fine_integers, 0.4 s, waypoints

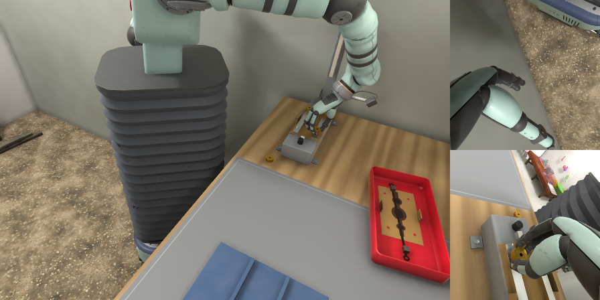R 422 -228 844, 0 0 -100, -100 -2 0, 16, tips 12 25 104, 20 54 105, 5 54 105. L -102 383 500, -68 30 -67, -70 0 71, 81, tips 13 10 103, 18 -89 104, 3 -89 105. Base. Camera -2 -906 1366, 15 75 -64, 98 -17 3
42166,-22831,84396,-22393,22023,-29,1625,1250,2508,10400,2033,5364,10495,516,5422,10488,-10206,38312,50007,17149,-19431,-10528,8060,1272,1028,10333,1780,-8899,10427,344,-8949,10526,0,0,0

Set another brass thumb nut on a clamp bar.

42166,-22831,84196,-21739,22692,-12,135,1351,3967,9949,1909,4829,10327,509,4564,10194,-10283,38307,49990,17153,-19434,-10522,8060,1268,1027,10333,1784,-8897,10428,344,-8946,10526,23,35,6
